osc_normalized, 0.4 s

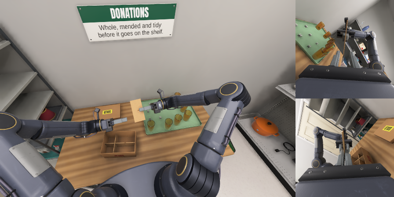R 445 -87 268, -1 100 -3, 62 -1 -79, 2. L 413 18 247, 1 -100 -2, -60 -2 80, 30. Base. Head -15 47. Camera 50 -21 800, 65 -18 -74, -26 -96 0

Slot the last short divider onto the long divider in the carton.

[-0.006, 0.014, 0.006, 0.031, 0.007, -0.022, 1.00, 0.007, -0.002, 0.002, -0.016, -0.003, -0.010, 0.46, 0.000, 0.000, 0.000, 0.000, 0.000]
